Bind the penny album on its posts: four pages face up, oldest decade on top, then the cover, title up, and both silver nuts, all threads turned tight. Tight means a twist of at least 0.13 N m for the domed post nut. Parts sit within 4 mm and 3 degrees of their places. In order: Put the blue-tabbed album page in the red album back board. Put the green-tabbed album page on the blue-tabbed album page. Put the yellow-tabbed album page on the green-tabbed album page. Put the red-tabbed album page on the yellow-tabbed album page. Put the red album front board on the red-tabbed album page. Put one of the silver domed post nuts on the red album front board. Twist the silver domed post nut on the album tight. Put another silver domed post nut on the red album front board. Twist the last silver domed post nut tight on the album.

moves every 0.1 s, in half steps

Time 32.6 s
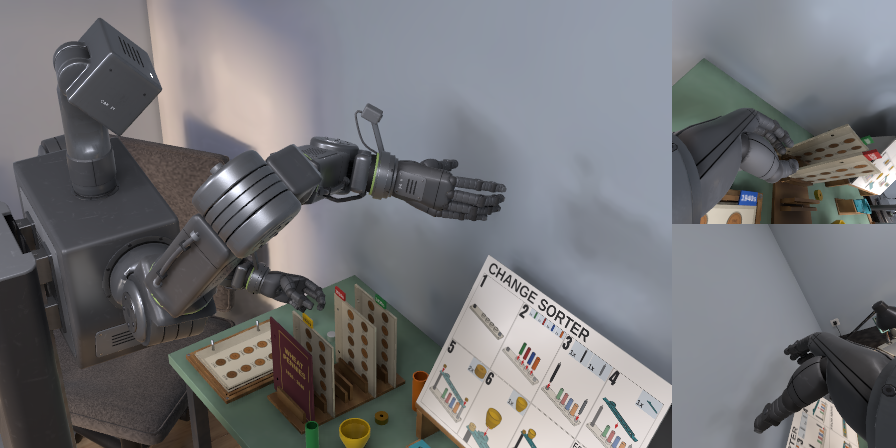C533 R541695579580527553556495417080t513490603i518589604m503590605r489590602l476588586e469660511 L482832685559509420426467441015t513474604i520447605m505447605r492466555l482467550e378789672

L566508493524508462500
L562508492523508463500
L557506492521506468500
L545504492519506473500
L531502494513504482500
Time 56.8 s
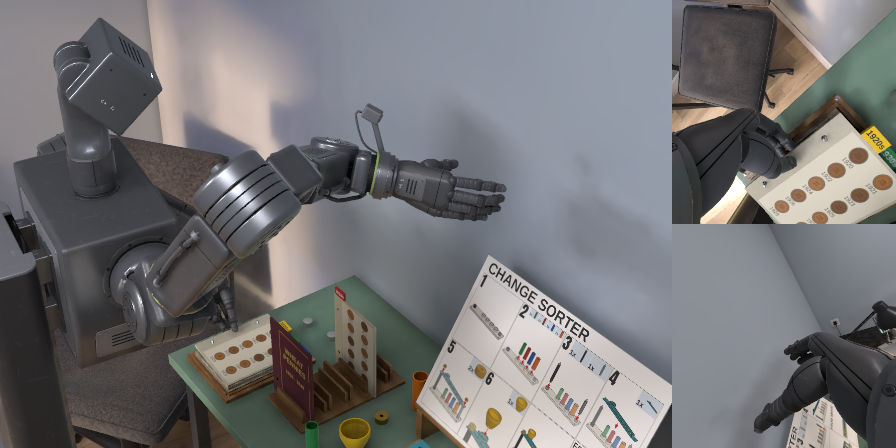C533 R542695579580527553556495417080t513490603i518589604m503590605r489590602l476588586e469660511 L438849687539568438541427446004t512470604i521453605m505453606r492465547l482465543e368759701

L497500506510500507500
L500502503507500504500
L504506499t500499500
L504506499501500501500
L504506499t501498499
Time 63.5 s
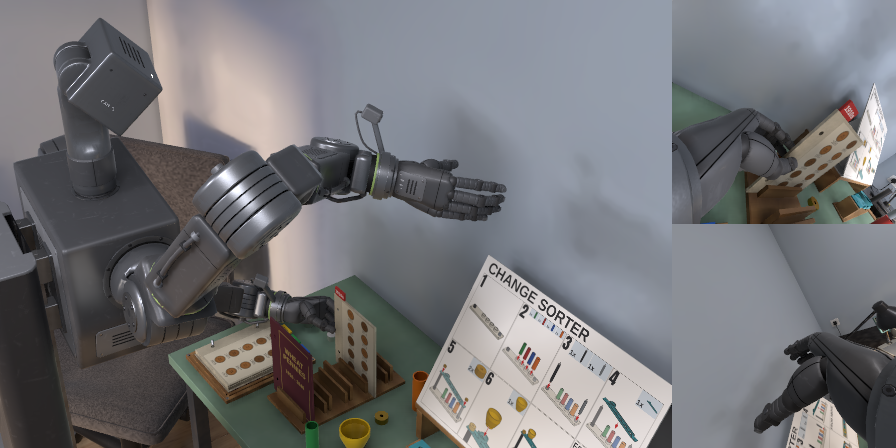C533 R542695579580527553556495417080t513490603i518589604m503590605r489590602l476588586e469660511 L491835670557507418418500443008t513471604i520451605m505450605r492466555l482468550e394795659

Li500505500m500504500
Lt500496500i500505500m500504500
L499498499t500501500i500501500m500504500
Lt500499500i500502499m500503500
L497494500t501492497i499505498m500502498r500500499e497496508
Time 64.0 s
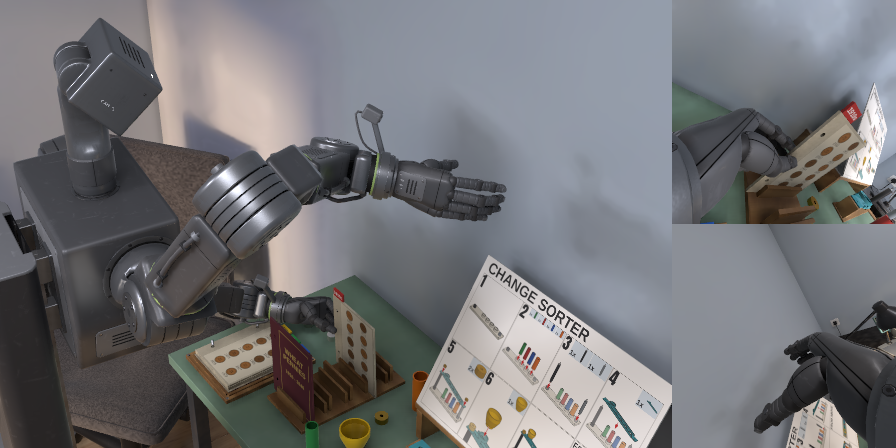C533 R542695579580527553556495417080t513490603i518589604m503590605r489590602l476588586e469660511 L491835670557507418418500443002t513470605i520455606m505455605r492466555l482468550e394795659

L496490504t502483494i498508497m500504497r500500497l500500498e491496511
L490480513t503479491i497510496m500506496
L483472523t502481492l501500498
L470464538m499507496r500500498l501499498
L460460554i498511495r500500498
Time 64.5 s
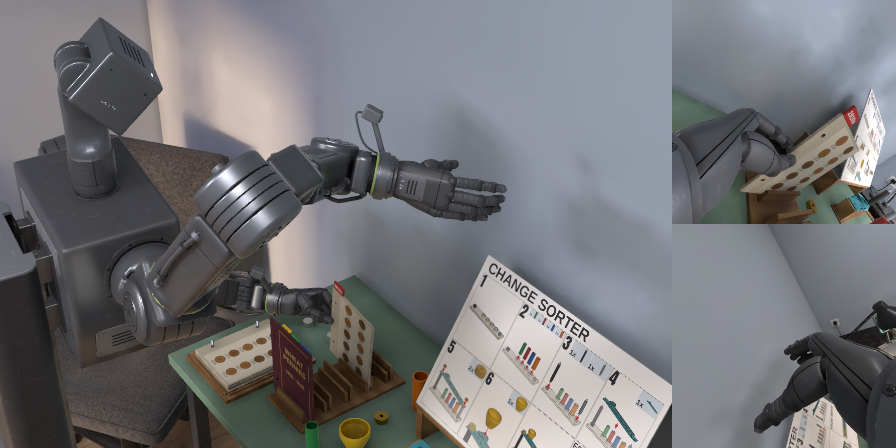C533 R542695579580527553556495417080t513490603i518589604m503590605r489590602l476588586e469660511 L489830674557507418418500443000t513467604i520456606m505456604r492466552l483467548e389794662

L447462572r500500498l500500498
L440466585m500507497r499500498l500500498
L435470590
L435472587497500503500t503481492i496509496r500500498l500500498
L437478570494500508500
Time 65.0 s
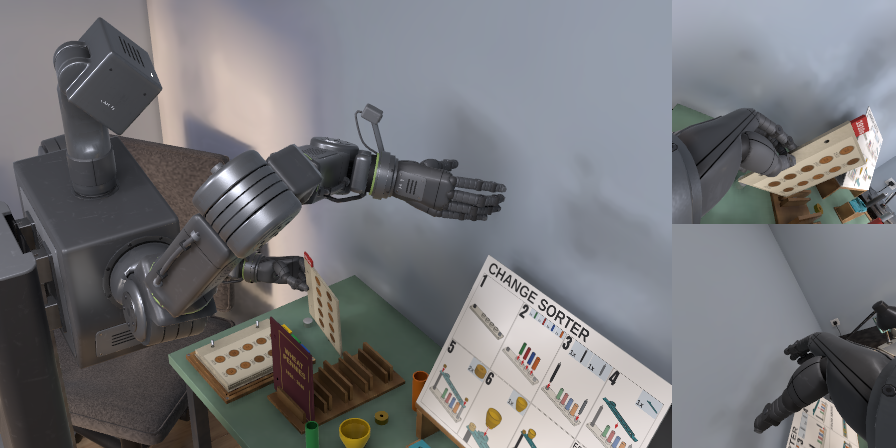C533 R541695579580527553556495417080t513490603i518589604m503590605r489590602l476588586e469660511 L476823692557508418418499443000t512468604i522458605m506455605r492466550l482467545e381790671

L442484549489500514500
L446492522484500521500i496509496m499508496r500499499l500499499e446474528
L450496504480500528500
L452500491477500534500
L452502486476498535500
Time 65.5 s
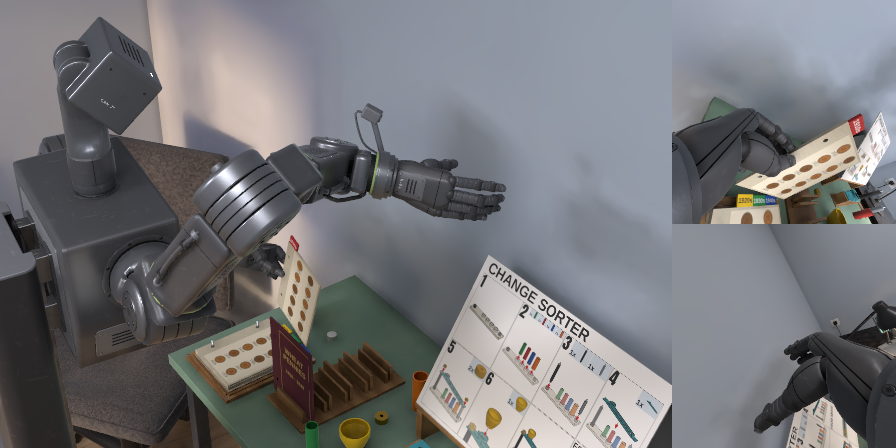C533 R541695579580527553556495417080t513490603i518589604m503590605r489590602l476588586e469660511 L464822697556508417420478444000t512467604i520457605m505455604r492466548l482466543e369784677

L453502481474498537500t504482492r499499499l500499499
L453504481474498537500
L455504483473498535500
L455504483474500534500
L459508484476500535500
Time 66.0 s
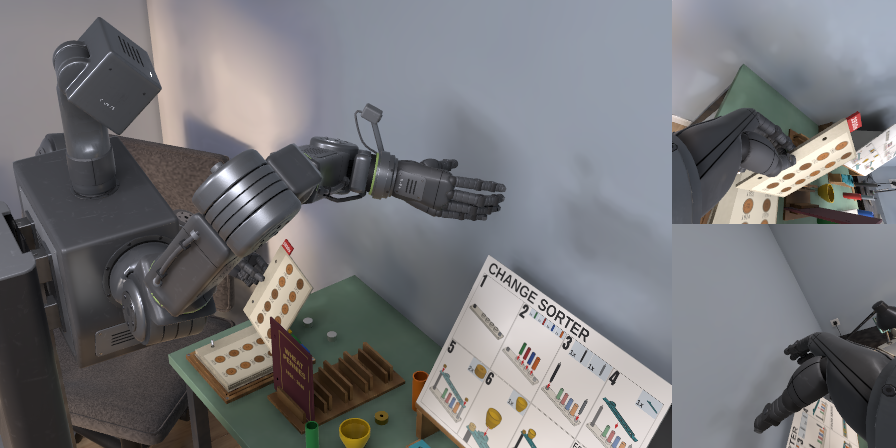C533 R541695579580527553556495417080t513490603i518589604m503590605r489590602l476588586e469660511 L454823694555506417432446450000t513467604i520456605m505455604r491465547l482465543e357776682

L463512486476500535500
L469520486474498537500
L473524487474498537500
L479530487474500537500
L482532490476500535500
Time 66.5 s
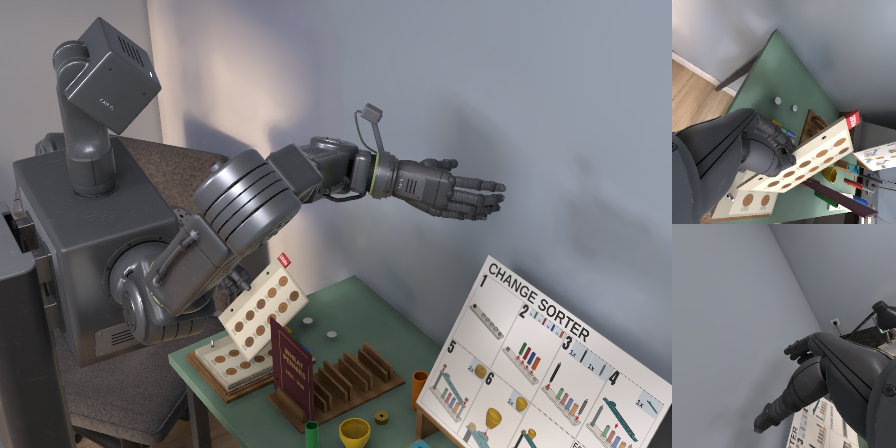C533 R541695579580527553556495417080t513490603i518589604m503590605r489590602l476588586e469660511 L447827691555505416451421463000t513468604i520456605m505456604r491465547l482465543e354769688

L482532490477500537500
L480532489477498537500
L480532489476498538500
L480532489474498537500
L482532490474498537500e528500514
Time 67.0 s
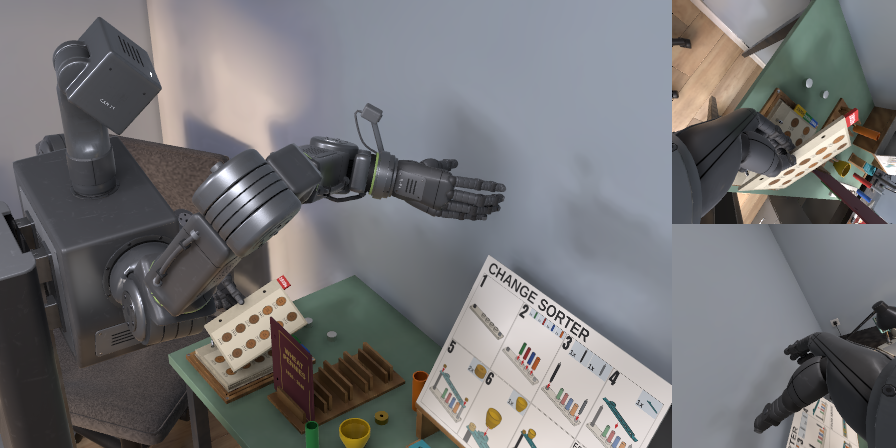C533 R541695579580527553556495417080t513490603i518589604m503590605r489590602l476588586e469660511 L443835689554505416476405479000t513468604i520456605m505456604r491465547l482465543e359767692

L482532490476500535500
L482528490479500532500
L484524490481500527500
L489518491487500521500
L494510494491500514500
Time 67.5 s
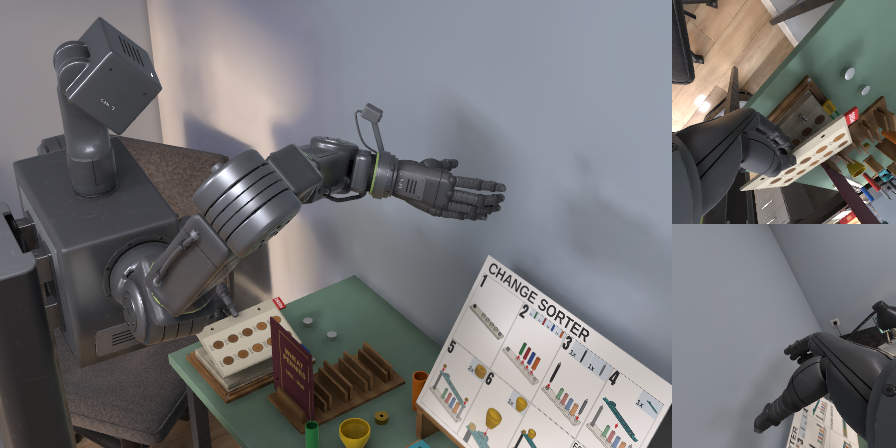C533 R541695580580527553556495417080t513490603i518589604m503590605r489590602l476588586e469660511 L440841687554503416499400495000t513468604i520456605m505456604r491465547l482465543e364769693

L496504496
hold
L499500499
L499500499500500500500
hold
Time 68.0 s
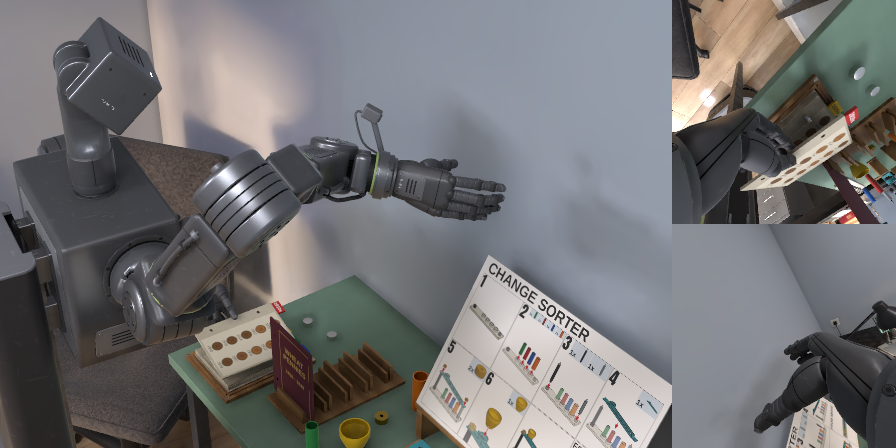C533 R541695579580527553556495417080t513490603i518589604m503590605r489590602l476588586e469660511 L439842687553504416503400497000t513468604i520456605m505456604r491465547l482465543e365769693

hold
hold
hold
L500496497
hold
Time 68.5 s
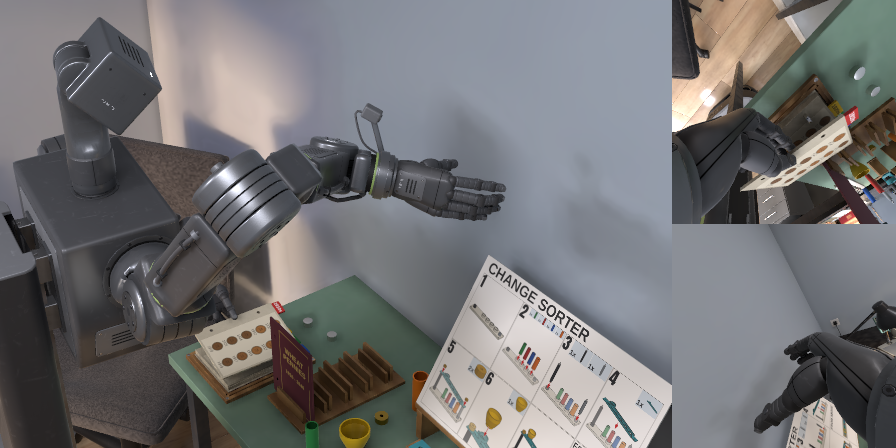C533 R541695579580527553556495417080t513490603i518589604m503590605r489590602l476588586e469660511 L439842687553504416503400497000t513468604i520456605m505456604r491465547l482465543e365769693

hold
hold
hold
L499500499500498500500
L499502499499496501500
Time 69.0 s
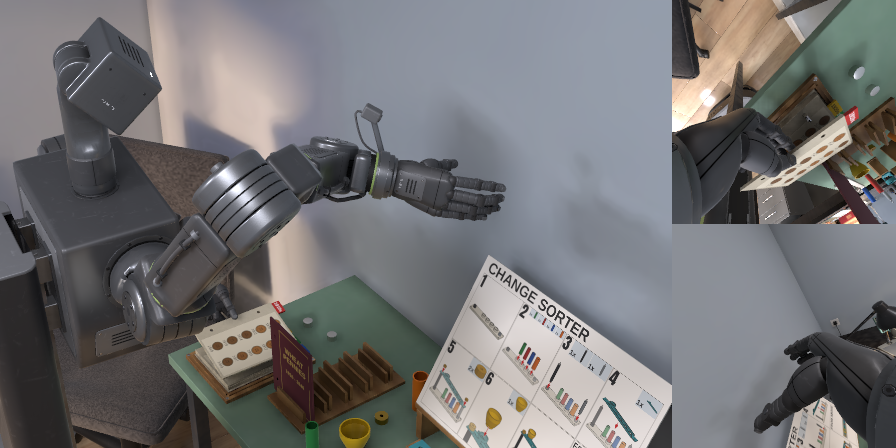C533 R541695579580527553556495417080t513490603i518589604m503590605r489590602l476588586e469660511 L439842687554504416503400497000t513468604i520456605m505456604r491465547l482465543e365769693

L497506497499492501500
L494510497497488503500
L494512497500490503500
L494512497501492504500
L497510497508494506500
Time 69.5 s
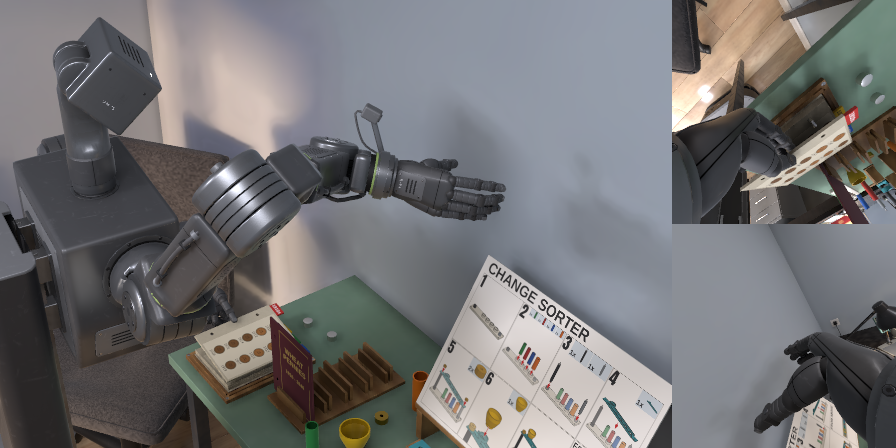C533 R541695579580527553556495417080t513490603i518589604m503590605r489590602l476588586e469660511 L439845687559505419505400498000t513468604i520456605m505456604r491465547l482465543e364769692

L499506496516496510500
L500502497524500516500
L500500497528500520500
L500498497531500523500
L500498497534500523500
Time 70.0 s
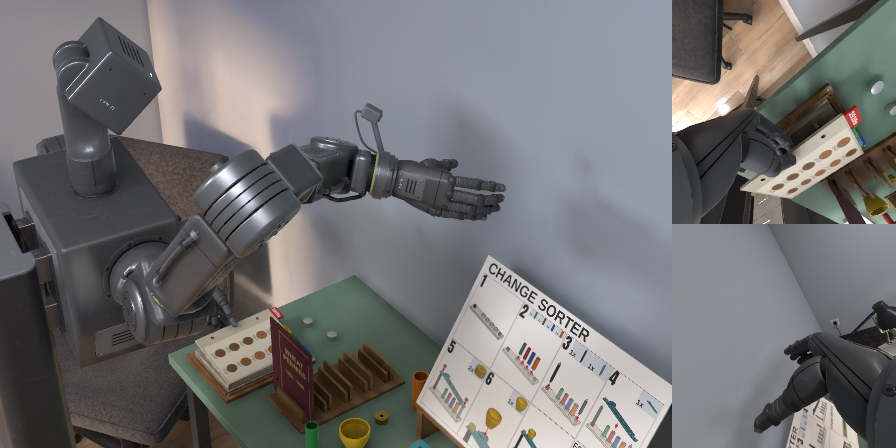C533 R541695579580527553556495417080t513490603i518589604m503590605r489590602l476588586e469660511 L439846686558525423517403481000t513467604i520456605m505456604r491465547l482465543e362764696

L500498497534500523500
L500498497532500521500
L500500497531500523500
L501500496530500521500
L500500497528500520500t501492497i499506498m499504498
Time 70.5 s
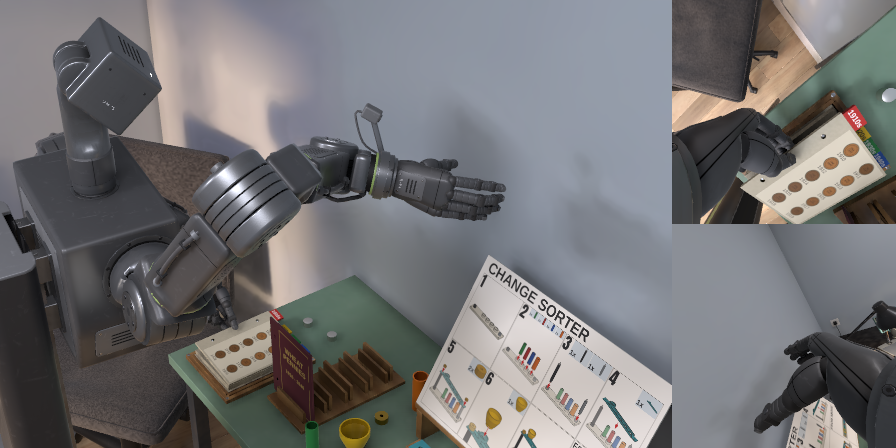C533 R541695579580527553556495417080t513490603i518589604m503590605r489590602l476588586e469660511 L439847686551553432533415459000t513466603i520455606m506455605r491465547l482465543e363759700

L499500501525500517500t500501500i500501500m500501500
L497502503521500513500t500502500i500500499m500500499
L496502504517500511500i499500499m500500499
L494500506516500510500
L494500506514500509500t501500500i499500500m500499500
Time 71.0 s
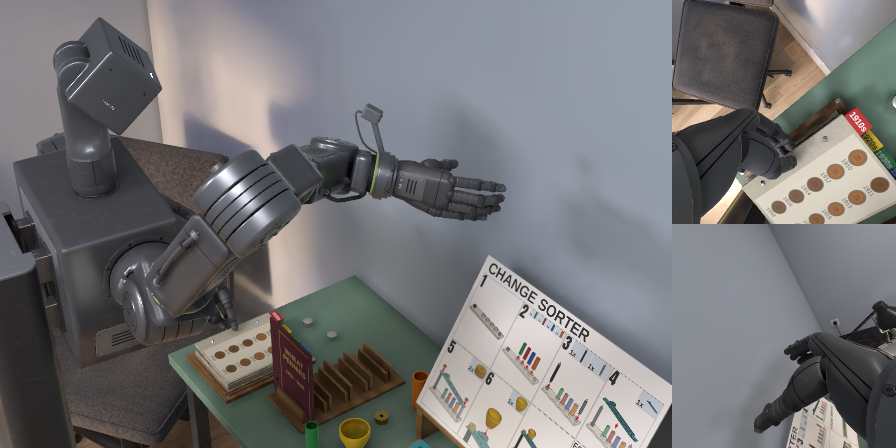C533 R541695579580527553556495417080t513490603i518589604m503590605r489590602l476588586e469660511 L438848687545568442541427446004t513470604i520453606m505453605r491465547l482465543e365759700

L496502504513500507500i500499500
L497504503508500506500i500499500
L501504501t499500500i500497500m500499500r500500501l500501502
L504504499i500498500m500499500r500501505l500502504
L506504497501500501500t499501501l500501503
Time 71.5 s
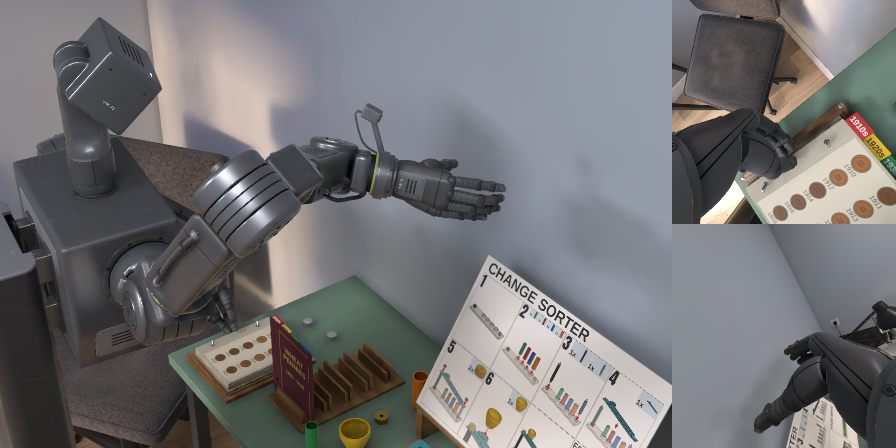C533 R541695579580527553556495417080t513490603i518589604m503590605r489590602l476588586e469660511 L438849689542573446544431442005t513470604i520452606m505452605r491465548l482466543e366761700

L504504499r500501503l501502503
Lr500500502l501500504
Lr500500502
hold
Lr500500502
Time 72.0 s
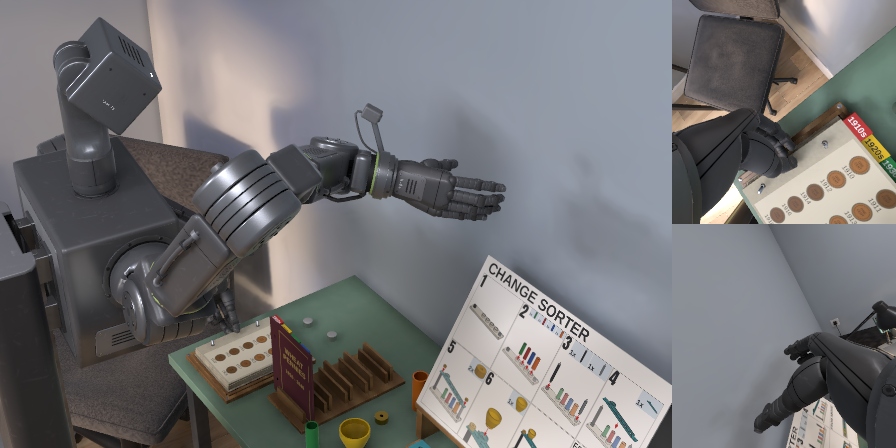C533 R541695579580527553556495417080t513490603i518589604m503590605r489590602l476588586e469660511 L439850689542573446544432442007t512471605i520451606m505451605r491466554l482467549e367761700

hold
hold
L499494499499500499500r500500501
L499488501496500496500
L497478503492500491500
L496468504487502487500t500501500m500499500
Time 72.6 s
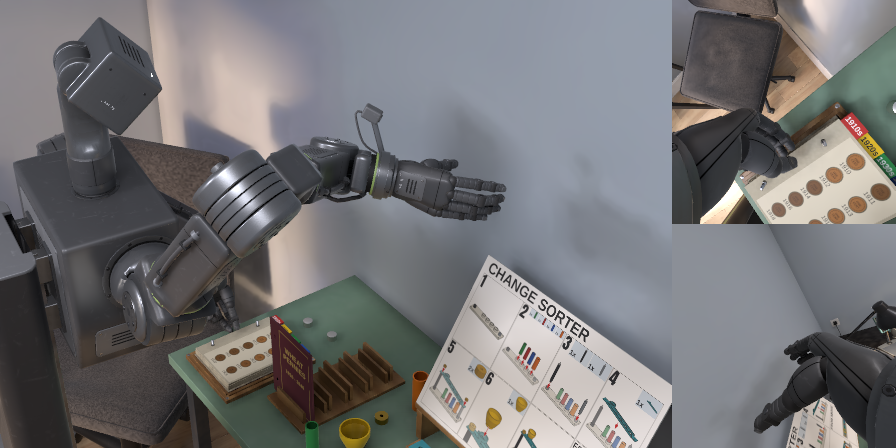C533 R541695579580527553556495417080t513490603i518589604m503590605r489590602l476588586e469660511 L439848689544570444542429444007t512471605i520451606m505451605r491466555l482467550e366760700

L496462501483504480500
L499462496482506473500i500499500m500498500
L501464490482508465500
L506468486483510460500t500501500i500498500m500498500
L507470484485512459500
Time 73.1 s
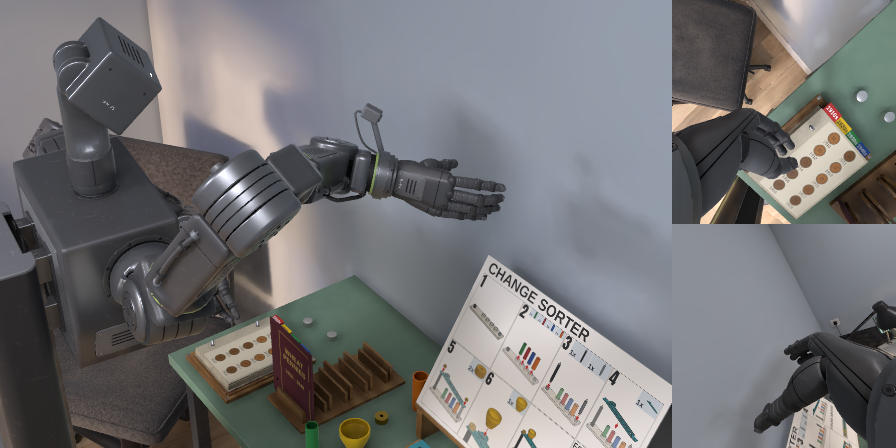C533 R541695579580527553556495417080t513490603i518589604m503590605r489590602l476588586e469660511 L440839687555550433521414453010t512472605i520450606m506449605r491466555l482467550e360752702

L507472484485512459500t500502500i500498500
L507472484483512460500m500499500
L507472484485510459500t500502500i500498500m500499500
L509472483485512459500m500499500
L510474482485512459500m500499500
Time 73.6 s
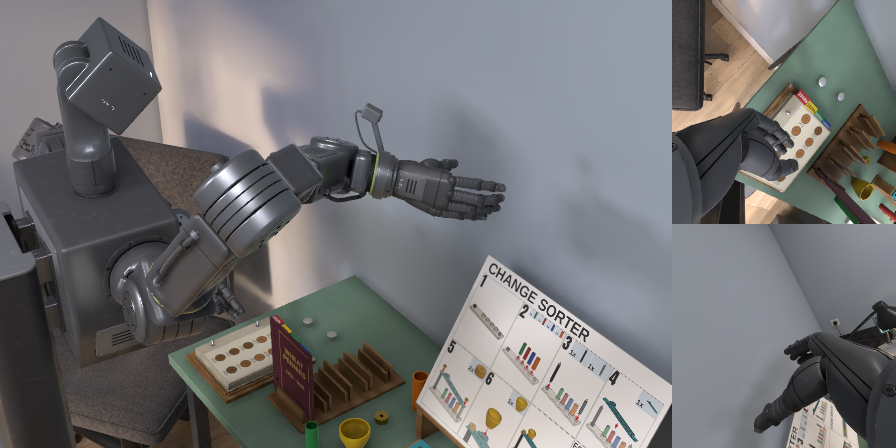C533 R541695579580527553556495417080t513490603i518589604m503590605r489590602l476588586e469660511 L442833683560524423489408463014t512474605i520447606m506448605r491466555l482467550e356751701

L511476480487512459500m500499500
L511480477493510459500
L513486473503508458500
L514494472511506460500e482546459
L514500469519506462500
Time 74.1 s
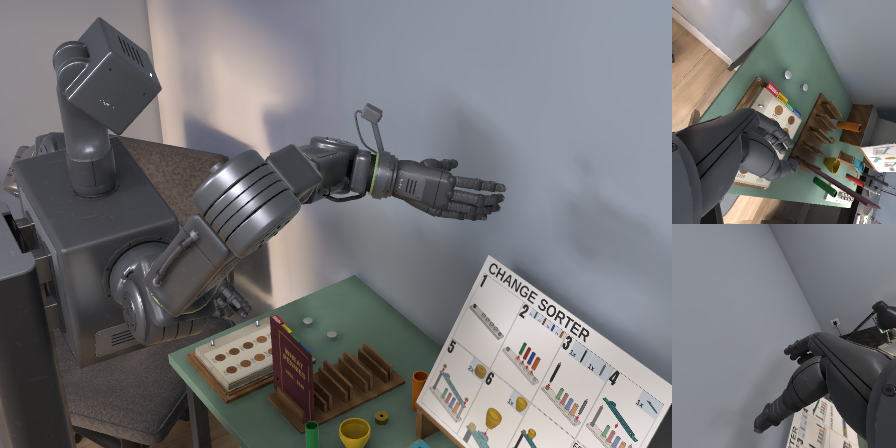C533 R541695579580527553556495417080t513490603i518589604m503590605r489590602l476588586e469660511 L445829678558506419459416465015t512474605i520447606m506447605r491466555l482467550e351761692

L516504468524504462500
L517506466527504462500
L517506466528502463500
L517506466527502465500
L517506466526502463500
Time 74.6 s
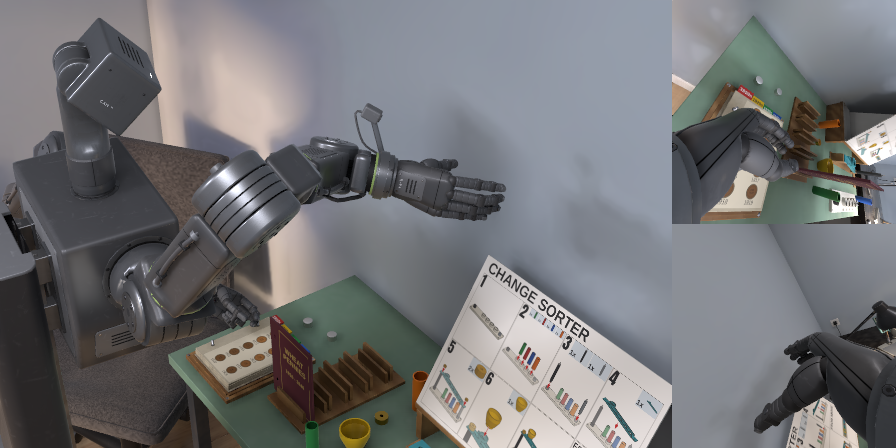C533 R541695579580527553556495417080t513490603i518589604m503590605r489590602l476588586e469660511 L449830671557506418437439451015t512474605i520447606m506447605r491466555l482467550e348773679

L517506466526504463500
L517506466526504463500
L517506466527504462500
L516506468527502462500
L516506468528502463500
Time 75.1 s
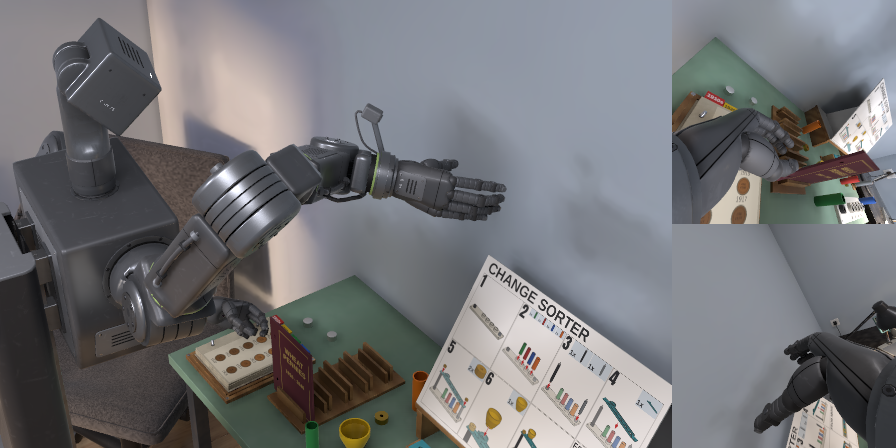C533 R542695579580527553556495417080t513490603i518589604m503590605r489590602l476588586e469660511 L453832664557506418422471444015t512474605i520447606m506447605r491466555l482467550e351785662

L516506468527502465500
L514506469524504468500
L513504473520504472500e531522463
L509502480516502479500e523514477
L506502486510502484500
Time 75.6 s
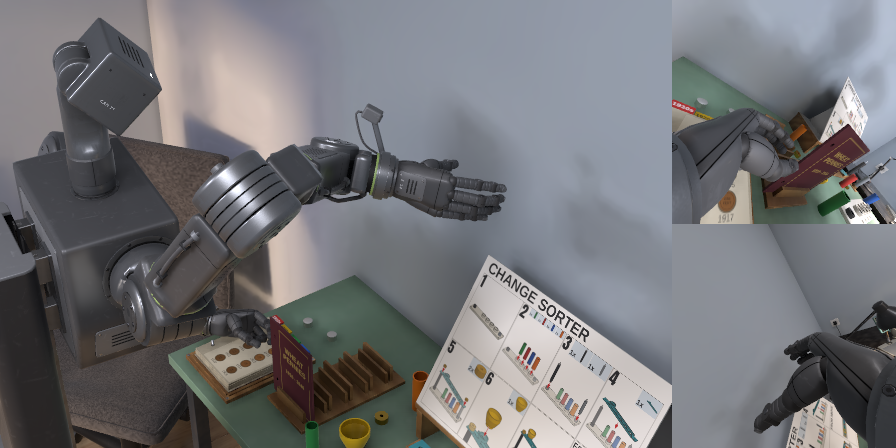C533 R542695579580527553556495417080t513490603i518589604m503590605r489590602l476588586e469660511 L456833658557507418418497443015t512474605i520447606m506447605r491466555l482467550e358791651

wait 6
L499498501
hold
hold
L497500500
hold
hold
L501498496
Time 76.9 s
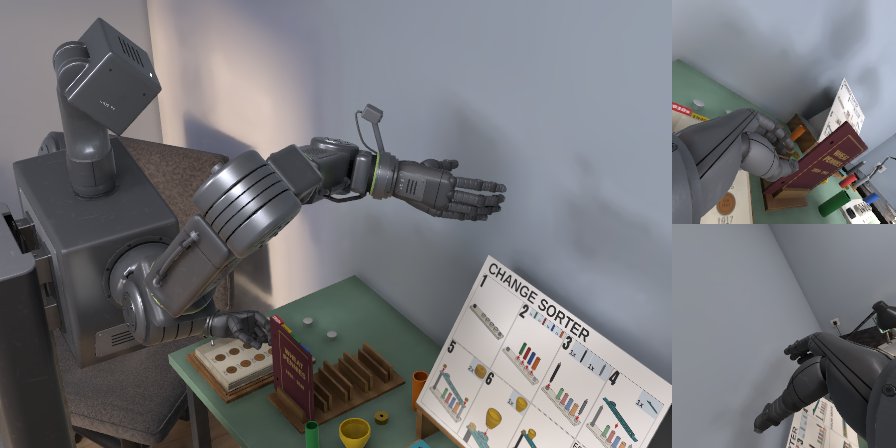C533 R542695579580527553556495417080t513490603i518589604m503590605r489590602l476588586e469660511 L456833658556507418417500444015t512474605i520447606m506447605r491466555l482467550e359792651

L503500492
L509500483
L513502476500498500500
L516500473
L516500473
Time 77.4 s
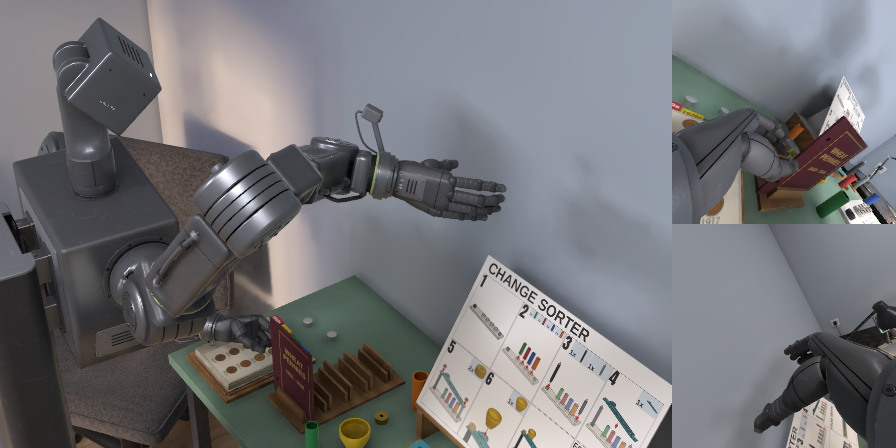C533 R542695579580527553556495417080t513490603i518589604m503590605r489590602l476588586e469660511 L458833655557507418418500443015t512474605i520447606m506447605r491466555l482467550e360793648

L513500479
L509500486t500496500i500504500m500503500
L504500490t500494500i500506500m500505500
Li500506500m500505500
L499500496t500494500i500506500m500506500
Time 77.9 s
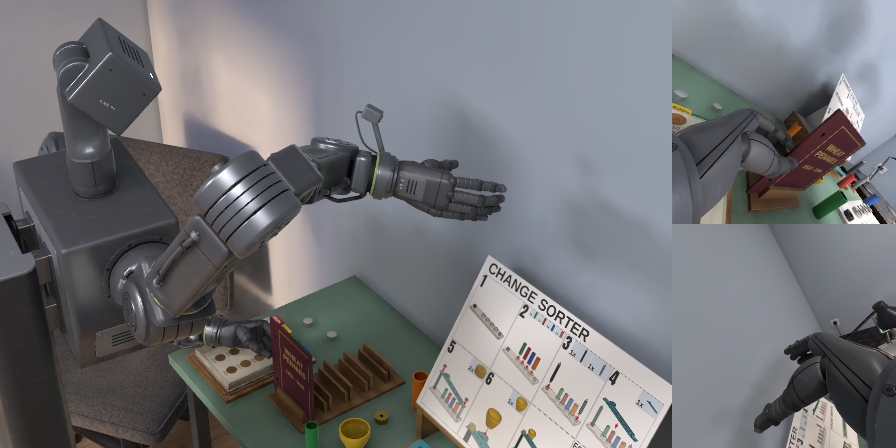C533 R542695579580527553556495417080t513490603i518589604m503590605r489590602l476588586e469660511 L461834651557507418418500443006t512470605i520452606m506451606r491466555l482467550e361793647

L500500497t500495500i500506500m500506500
Lt500495500m500506500
Lt501495498i499504498m499502498
L499500499t502486495i498506497m499504497r500500498l500500499
L499498499t503479491i497508496m499507495l500500498
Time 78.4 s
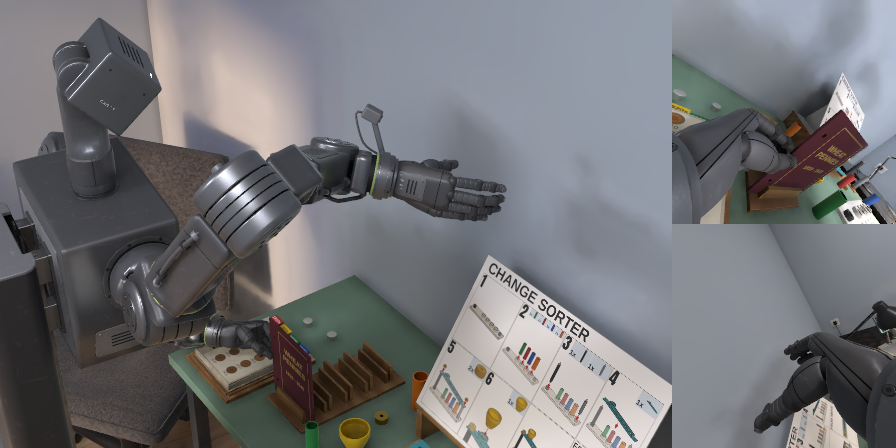C533 R542695579580527553556495417080t513490603i518589604m503590605r489590602l476588586e469660511 L461834651557507418418500443000t513468605i520455606m505454605r491466555l482467550e361793646

L497496500t502479490i497509495m499508495r500500497
L493490504t502480491i497511495m499510495l501500498
L489480511r500500498l501500498
L484470521r500500498
L476462532r500500498l500500498
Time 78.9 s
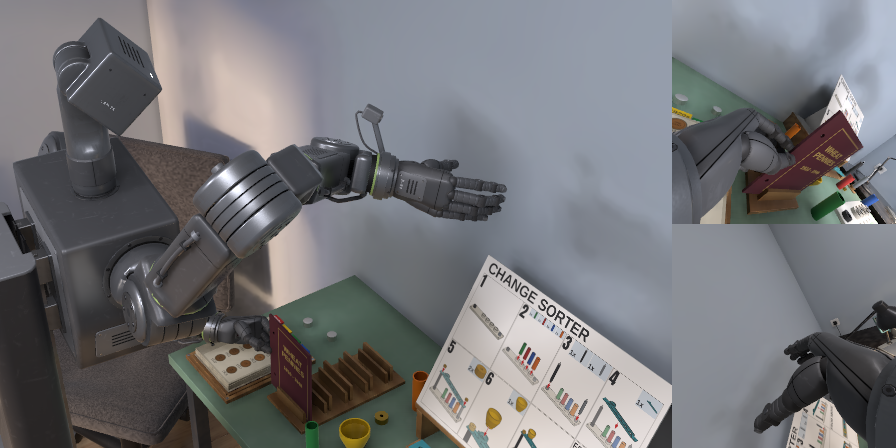C533 R542695579580527553556495417080t513490603i518589604m503590605r489590602l476588586e469660511 L460831653557507418418500443000t512466604i519455605m504455605r492466552l483467547e359792648

L467458544497500503500
L463462551493500510500r500500498l500500498e457470545
L463470554489500517500e457466554
L467480549483498523500e463462559
L472490542479498530500r500499498l500499499
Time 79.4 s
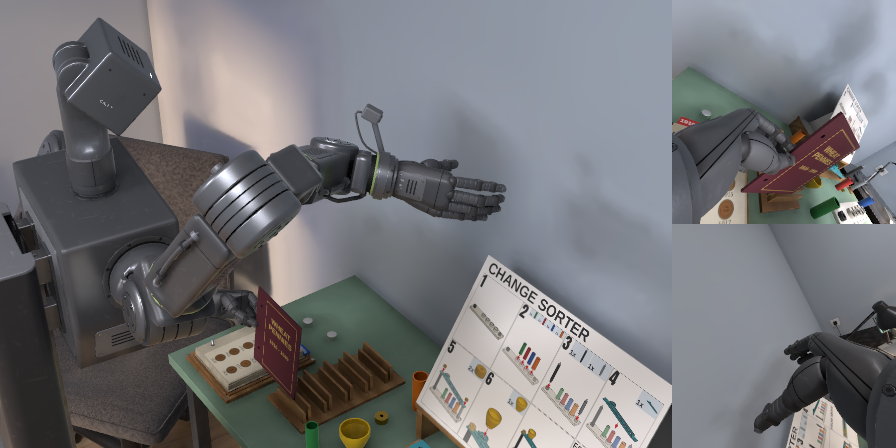C533 R541695579580527553556495417080t513490603i518589604m503590605r489590602l476588586e469660511 L453824663557508418419489443000t512466604i519455605m504455605r492466549l482467544e350786657

L474494539476498532500
L476498538474498534500
L476498538474498534500
L476498538476498535500
L476498538474498537500
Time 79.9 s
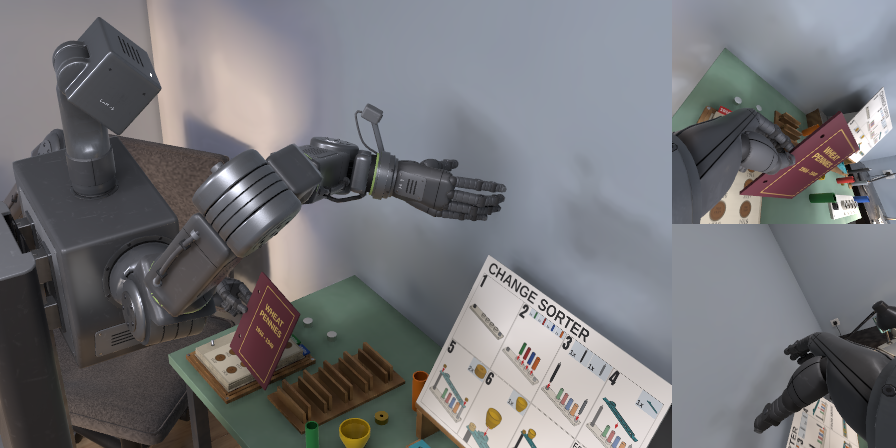C533 R541695579580527553556495417080t513490603i518589604m503590605r489590602l476588586e470660511 L447823672556507417427458447000t512466604i519455605m504455605r492465548l482466544e345776672

L477498537474498537500
L480502531476500535500
L483508528476500535500
L486518523476500535500
L487524518474498537500
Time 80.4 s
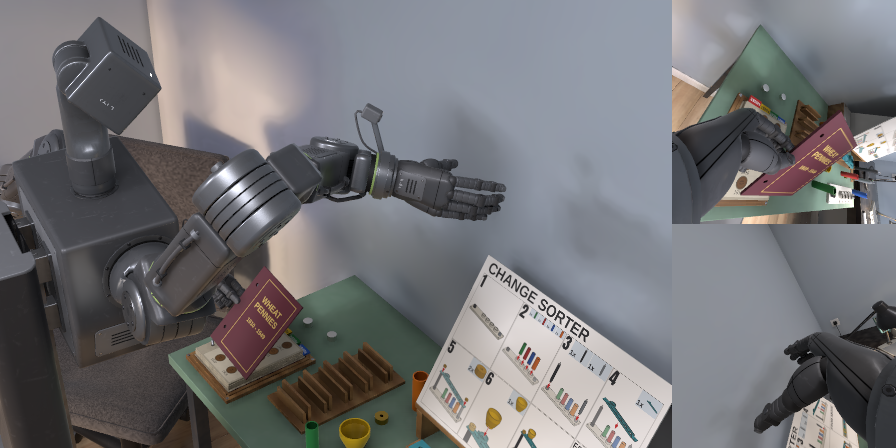C533 R541695579580527553556495417080t513490603i518589604m503590605r489590602l476588586e470660511 L443825679555506417443430457000t512466604i519455605m504455605r492465548l482466544e346765686

L490528516476498535500t502481492m501509496r500499499l500499499
L490528516476498535500
L490528513476498535500
L489530514476498538500
L490530513476500538500
